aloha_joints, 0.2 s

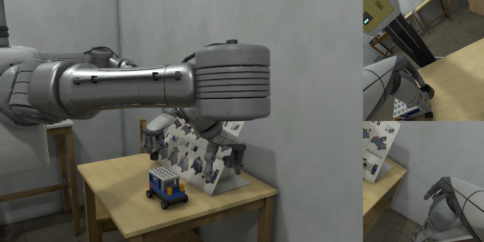R joints 66 85 -69 128 -125 62 -101, 522 -287 195, 2 9 -100, 99 -14 0, 56, tips 11 2 134, 16 100 136, 7 47 80, -11 43 71. L joints 83 40 -84 92 125 -89 -110, 545 104 136, 1 1 -100, 99 10 1, 6, tips 17 -35 122, 18 -66 124, 7 -48 68, -11 -46 61. Torso joints 712. Base. Camera -83 -928 566, 57 78 -25, 81 -59 0
[1.448, 0.693, -1.473, 1.607, 2.174, -1.551, -1.916, 0.06, 0.017, -0.035, 0.122, 0.018, -0.066, 0.124, 0.007, -0.048, 0.068, -0.011, -0.046, 0.061, 1.146, 1.490, -1.209, 2.227, -2.180, 1.089, -1.764, 0.54, 0.011, 0.002, 0.134, 0.016, 0.100, 0.136, 0.007, 0.047, 0.080, -0.011, 0.043, 0.071, 0.712, 0.000, 0.000, 0.000]

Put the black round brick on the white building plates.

[1.477, 0.591, -1.466, 1.587, 2.182, -1.546, -1.891, 0.00, 0.017, -0.038, 0.121, 0.018, -0.063, 0.123, 0.007, -0.048, 0.070, -0.011, -0.045, 0.064, 1.149, 1.491, -1.208, 2.227, -2.176, 1.091, -1.766, 0.53, 0.011, 0.002, 0.134, 0.016, 0.100, 0.136, 0.007, 0.047, 0.080, -0.011, 0.044, 0.071, 0.710, 0.000, 0.000, 0.000]
